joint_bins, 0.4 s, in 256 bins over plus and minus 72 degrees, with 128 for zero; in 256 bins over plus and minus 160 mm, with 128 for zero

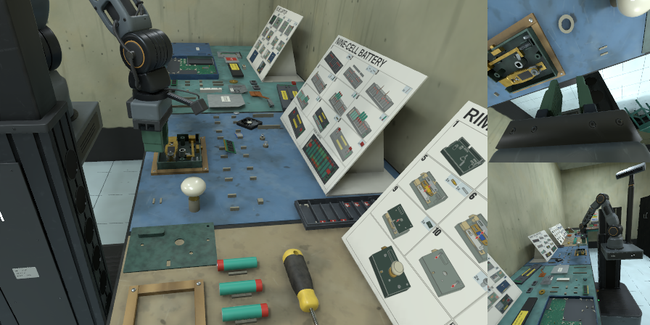R joints 123 16 127 0 37 -21, -132 -293 898, 0 0 -100, -98 21 0, 27. Torso joints 479. Base. Camera -770 -372 1225, 85 -15 -51, -15 -99 4

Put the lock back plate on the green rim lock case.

131 128 126 127 130 107 74 128 128 128 128
